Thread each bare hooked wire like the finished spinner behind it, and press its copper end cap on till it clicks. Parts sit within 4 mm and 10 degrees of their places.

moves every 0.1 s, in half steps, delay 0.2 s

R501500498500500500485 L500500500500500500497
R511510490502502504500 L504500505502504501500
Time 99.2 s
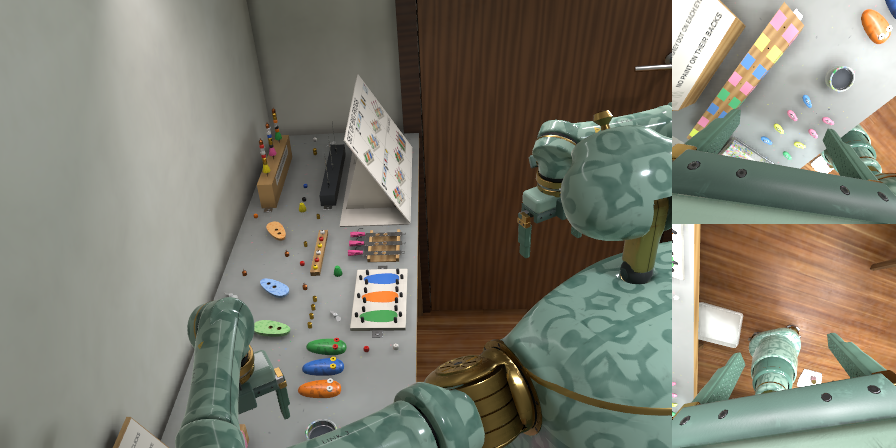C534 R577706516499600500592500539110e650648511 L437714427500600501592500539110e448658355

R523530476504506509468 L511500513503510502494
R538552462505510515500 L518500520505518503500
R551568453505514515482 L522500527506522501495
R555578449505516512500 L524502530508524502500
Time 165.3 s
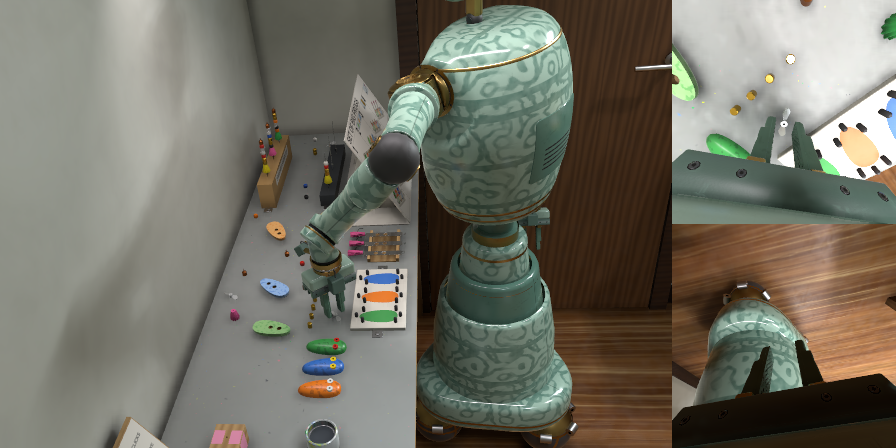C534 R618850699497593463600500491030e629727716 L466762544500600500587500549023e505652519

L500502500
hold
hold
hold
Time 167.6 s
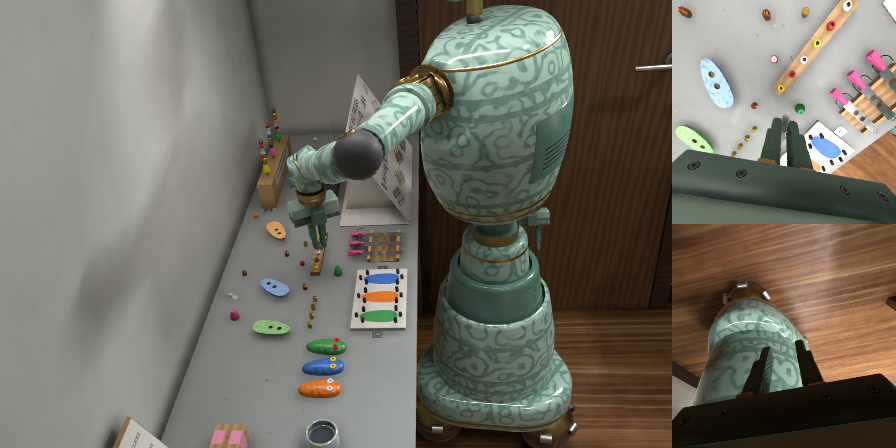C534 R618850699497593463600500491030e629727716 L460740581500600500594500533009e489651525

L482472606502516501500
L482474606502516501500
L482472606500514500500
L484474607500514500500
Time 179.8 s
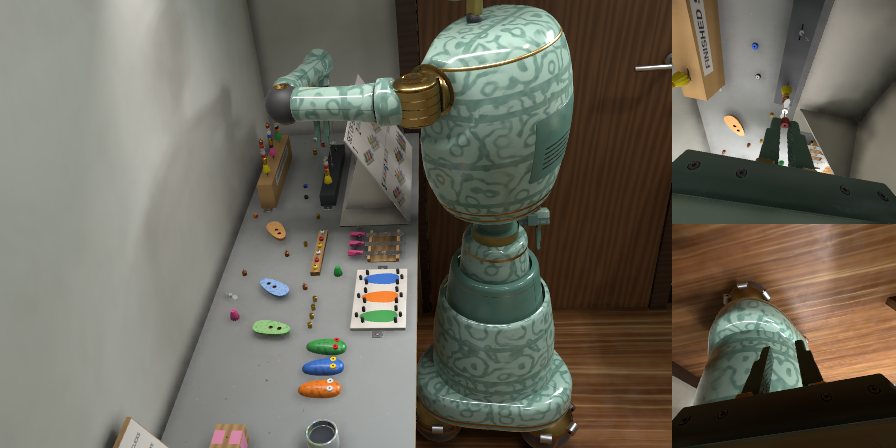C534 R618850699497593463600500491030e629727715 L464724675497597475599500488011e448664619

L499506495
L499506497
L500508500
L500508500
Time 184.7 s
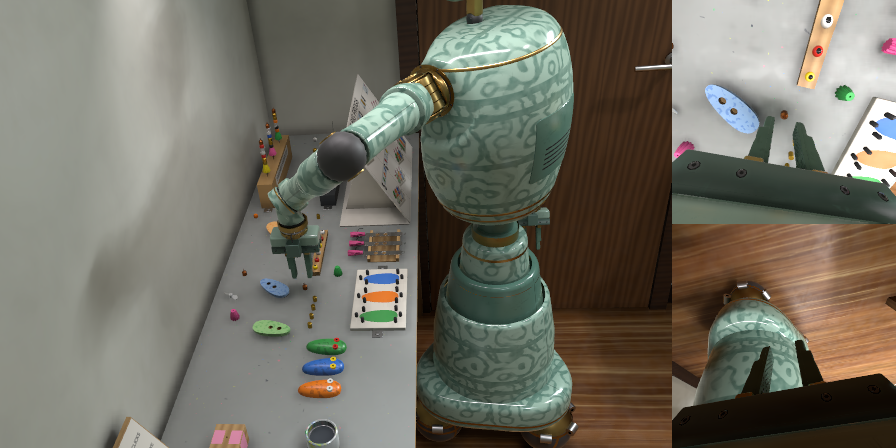C534 R618850699497593463600500491030e629727716 L448756572500600500599500488026e482653529

L500528500
L500516500
L500506500
hold
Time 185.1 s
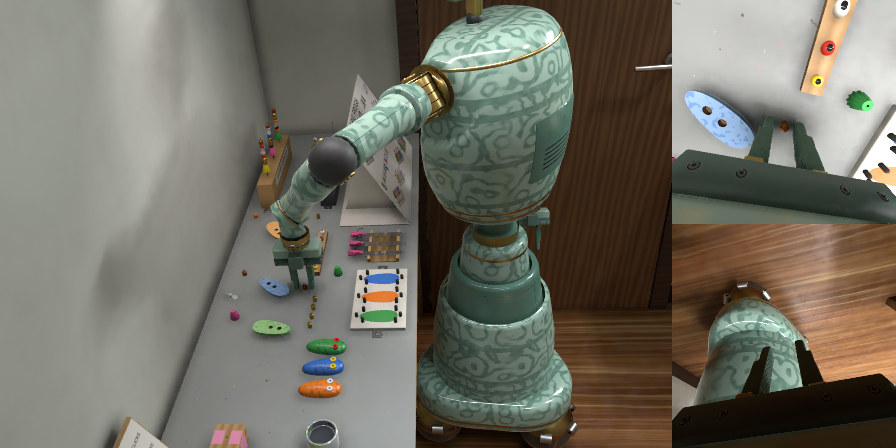C534 R618850699497593463600500491030e629727716 L448763572500600500599500488026e477656532

hold
hold
L500500500500500500474
hold
hold
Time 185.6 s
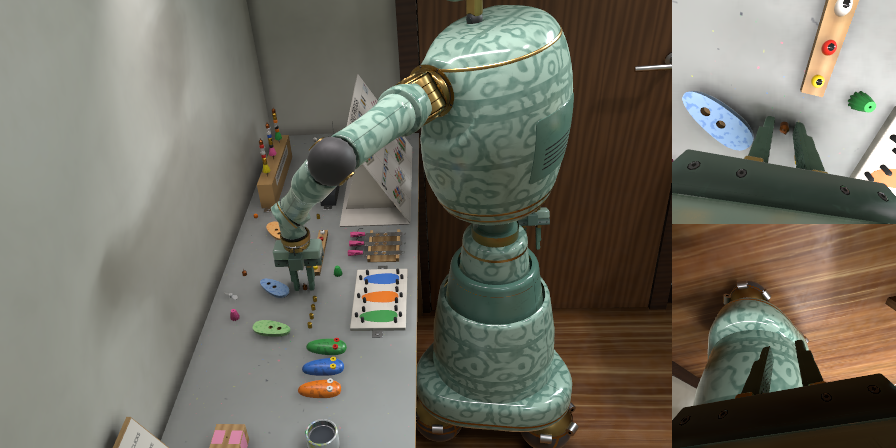C534 R618850699497593463600500491030e629727716 L448764572500600500599500488026e477657532

hold
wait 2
L500474500
L501446503
L504426521e533482480
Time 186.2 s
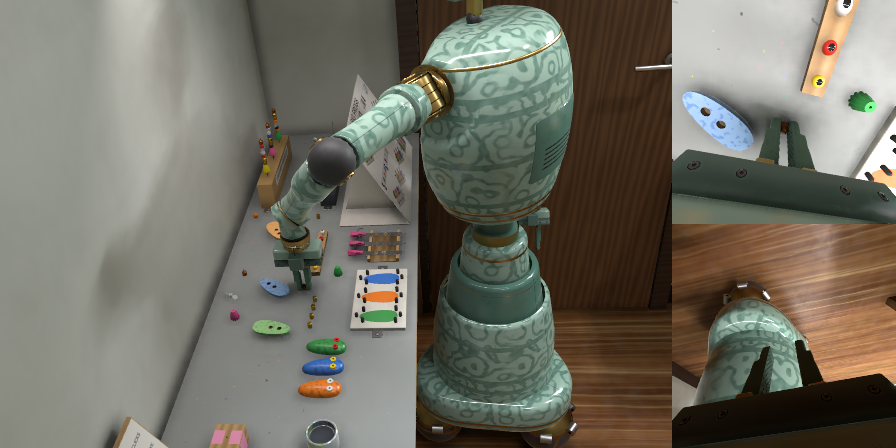C534 R618850699497593463600500491030e629727716 L448764572500600500599500488011e477657532

L507424543e522488485
L510440571
L513460589
L515470601
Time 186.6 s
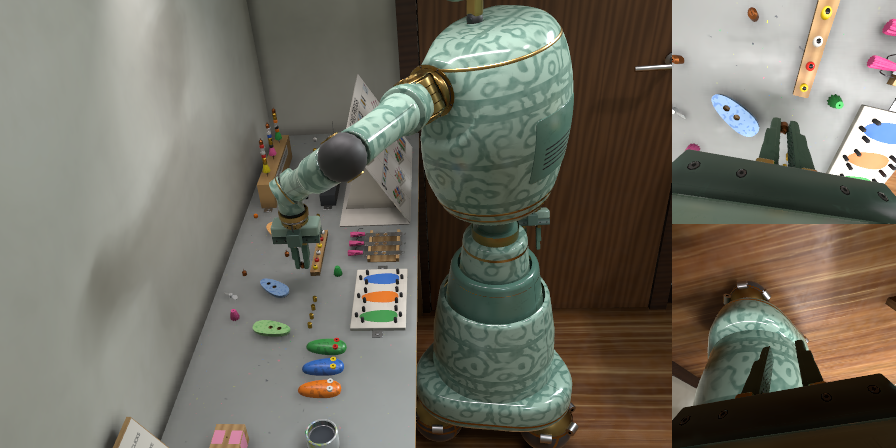C534 R618850699497593463600500491030e629727716 L448749578500600500599500489011e482653529

L516472604
L515472601
L515472601
L515472601
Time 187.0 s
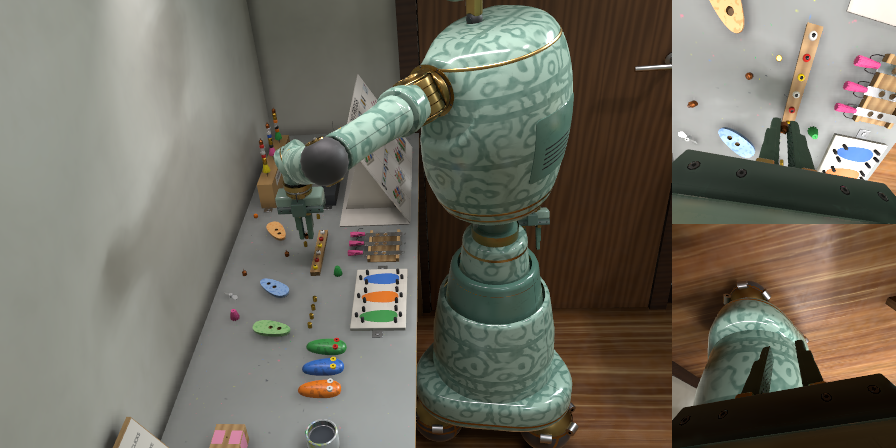C534 R618850699497593463600500491030e629727716 L452743599500600499599500489011e473658535

L515472601
L515472601502500501500
L515472601e446522584
L516472600
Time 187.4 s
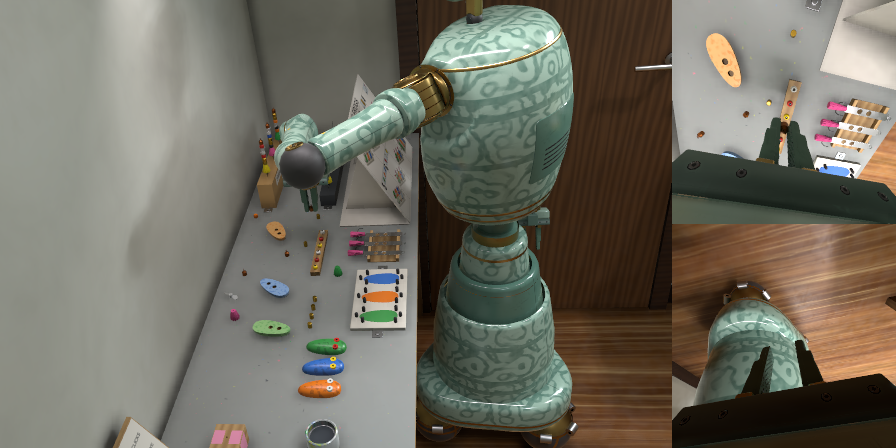C534 R618850699497593463600500491030e629727716 L455737620500600499599500488011e461666548

L515472601
L516474600
L515472601
L515470601
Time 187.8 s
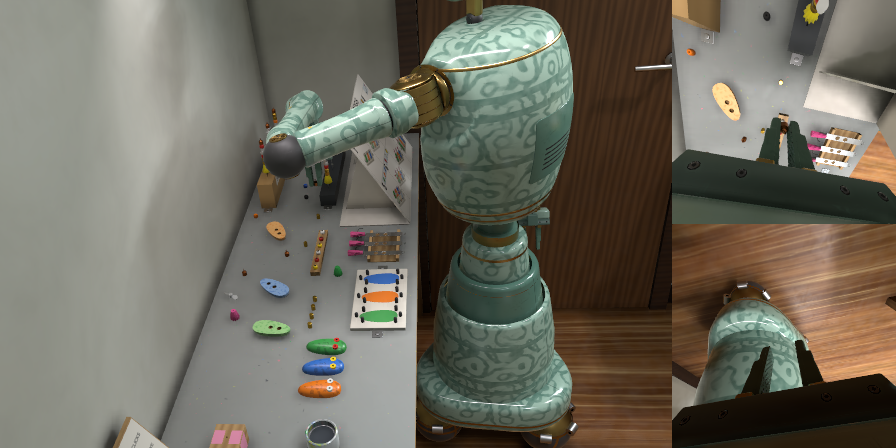C534 R618850699497593463600500491030e629727716 L458732639500600500599500489011e450670567

L514472599
L515474597
L516478592
L512490570
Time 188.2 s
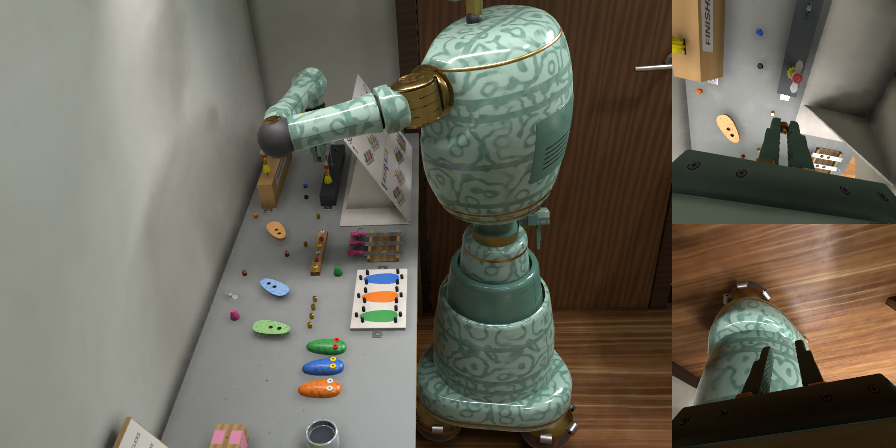C534 R618850699497593463600500491030e629727716 L462725662501600500599499489011e445670589

L507504543
L502508520502500501500
L500504507
hold
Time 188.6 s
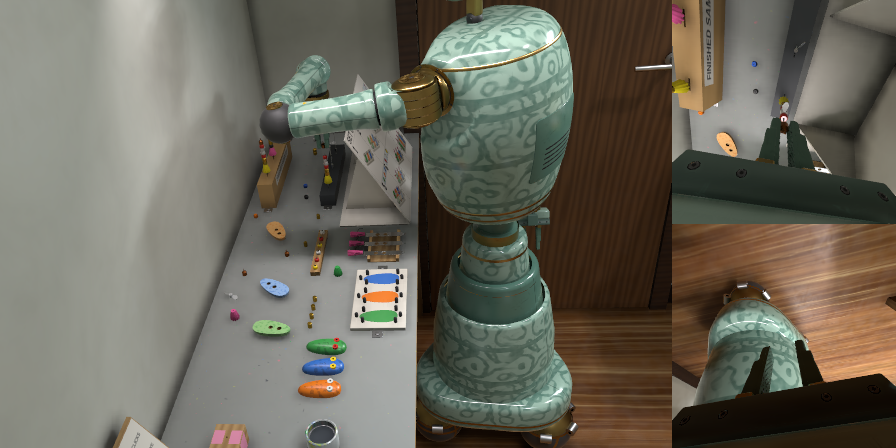C534 R618850699497593463600500491030e629727716 L464724675500600500599500489011e446669605

hold
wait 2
L501502494
L502504489
L501506491
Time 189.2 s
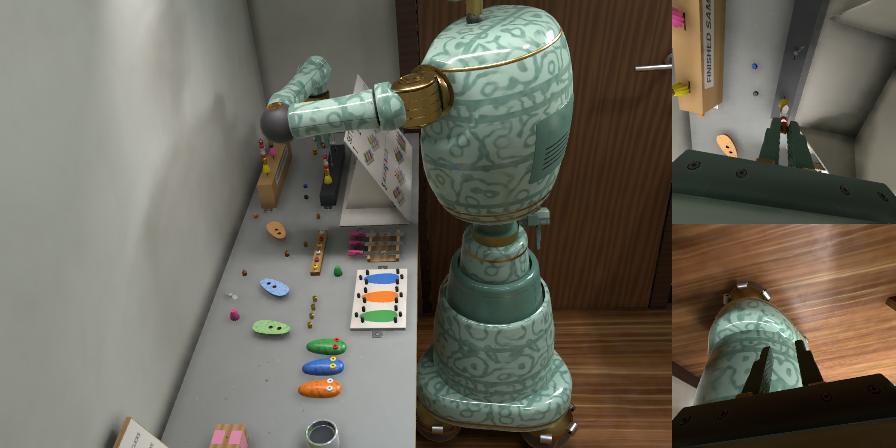C534 R618850699497593463600500491030e629727716 L464724676500600500599500489011e446669606

L500508496
L500510500
L500510500
L501512498
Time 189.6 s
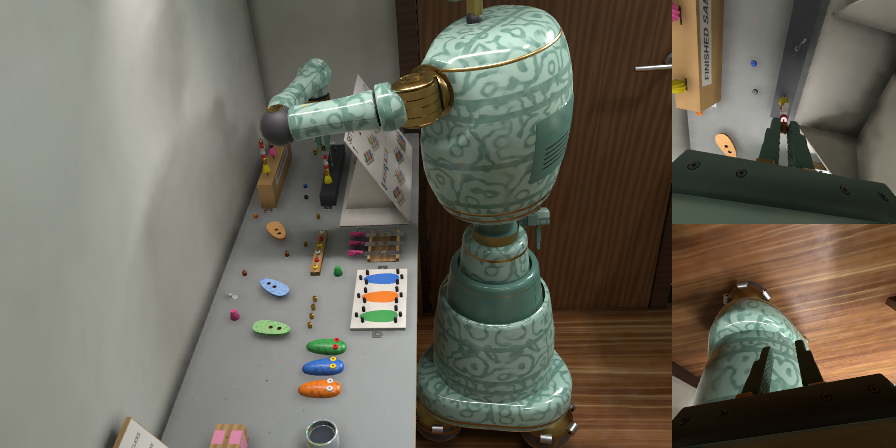C534 R618850699497593463600500491030e629727716 L464726674500600500599500489011e446670604

L501512498
hold
hold
hold
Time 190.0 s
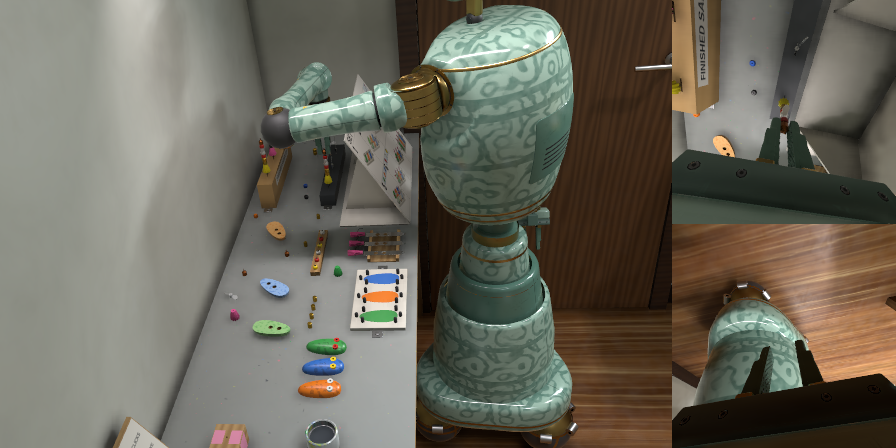C534 R618850699497593463600500491030e629727716 L464728674500600500599500489011e446672604

L500506500
L500512500
L500514500
L501518498
hold
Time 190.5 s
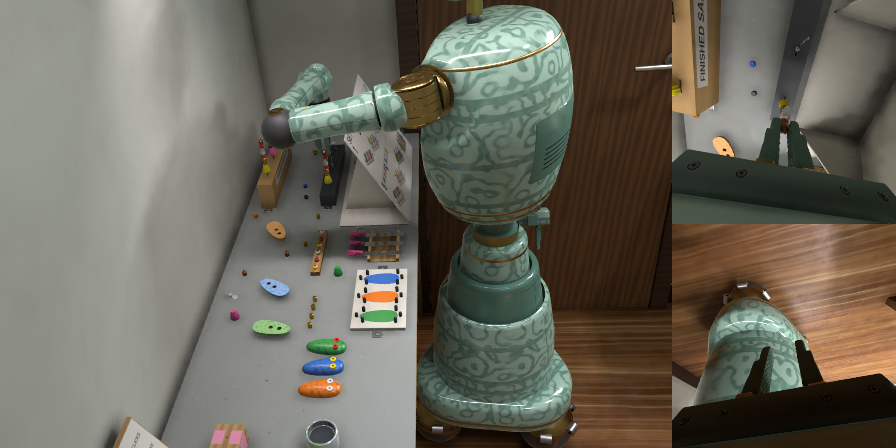C534 R618850699497593463600500491030e629727715 L464729675500600500599500489011e446672604

hold
L499516497
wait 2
L499504497
L499492497
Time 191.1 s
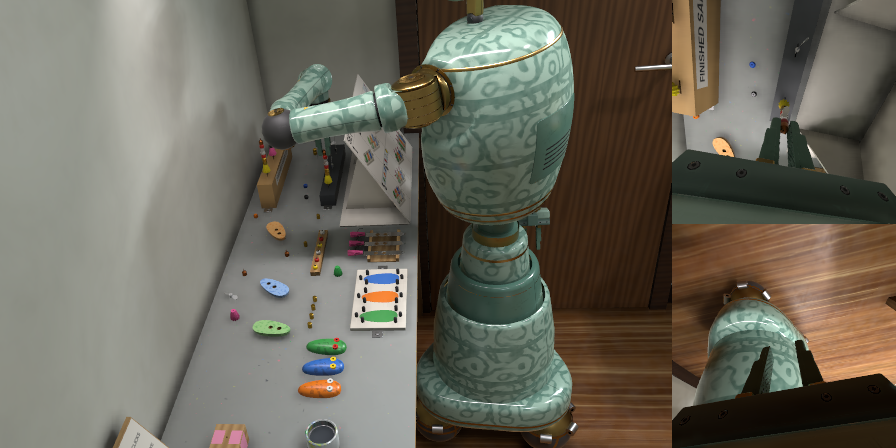C534 R618850699497593463600500491030e629727715 L464729675500600501599500488011e446673604

L501490498
hold
hold
hold
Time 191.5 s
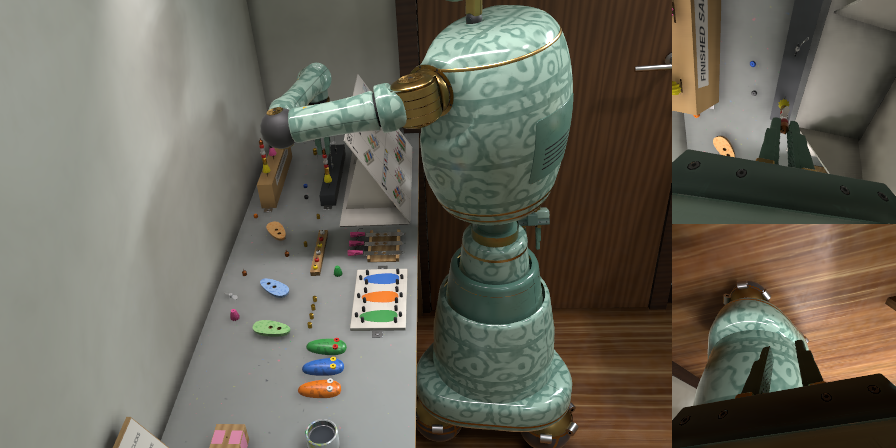C534 R618850699497593463600500491030e629727716 L464728675500600500599500489011e446672604

hold
L500502500
L500504500500500500511
L501504498
hold
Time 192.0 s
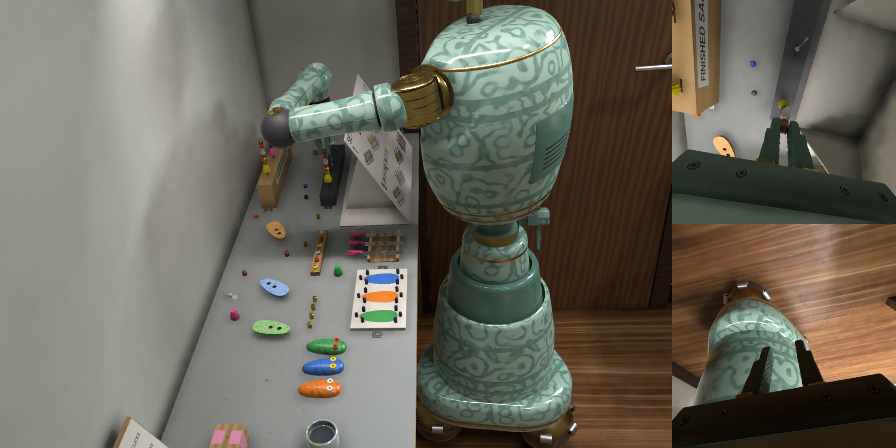C534 R618850699497593463600500491030e629727716 L464729675500600500599500489011e446672604

hold
L500500500
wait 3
L501476491497498501500
L498460476497494501500
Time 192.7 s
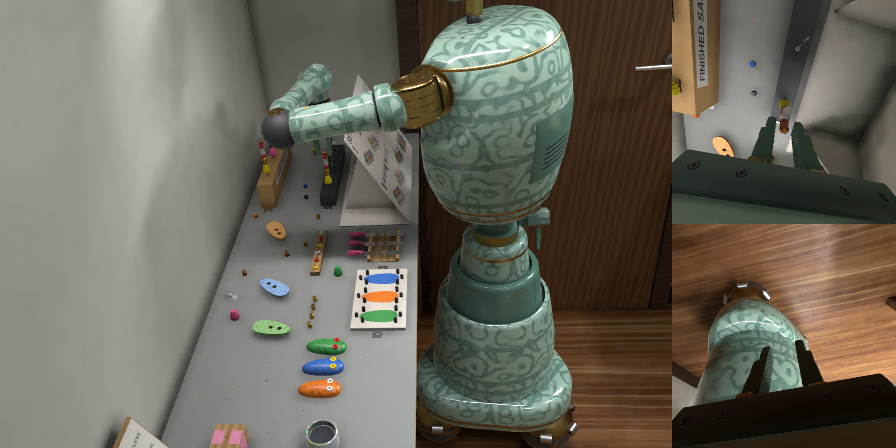C534 R618850699497593463600500491030e629727716 L464729675500600500599500489022e446672604

L494472443497484501500
L491500409494476499503
L487514391491472499500
L488516389491470499500
